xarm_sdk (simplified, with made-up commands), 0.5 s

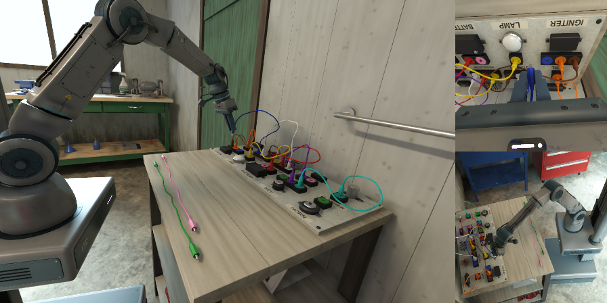R 617 301 144, 39 -1 -92, -24 96 -11, 12. Base. Camera 386 -521 318, 24 92 -31, 97 -23 7
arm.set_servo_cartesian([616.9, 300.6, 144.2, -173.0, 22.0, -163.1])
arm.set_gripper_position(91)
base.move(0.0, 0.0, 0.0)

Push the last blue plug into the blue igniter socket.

arm.set_servo_cartesian([660.2, 344.8, 101.9, -179.8, 39.2, -174.1])
arm.set_gripper_position(0)
base.move(0.1, 0.0, 0.0)
